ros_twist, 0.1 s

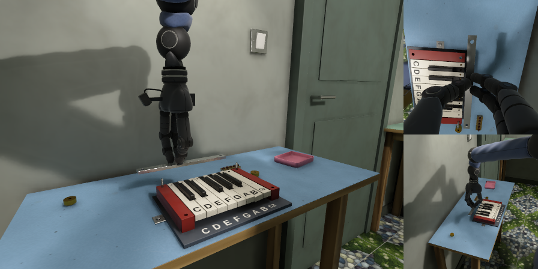R 501 -731 894, 0 -1 -100, 17 -99 1, 0, tips 0 -10 176, 15 9 177, -15 9 177. Base. Camera 608 -241 1047, -33 -92 -20, -94 34 -1

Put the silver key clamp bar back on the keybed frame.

twist: {linear: {x: -0.110, y: 0.056, z: 0.002}, angular: {x: 0.00, y: 0.00, z: 0.00}}
gripper: {position: 0.000}
thumb: {thumb_x: 0.000, thumb_y: 0.000, thumb_z: 0.000}
index: {index_x: 0.000, index_y: 0.000, index_z: 0.000}
middle: {middle_x: 0.000, middle_y: 0.000, middle_z: 0.000}
cmd_vel: {linear: {x: 0.000, y: 0.000}, angular: {z: 0.00}}
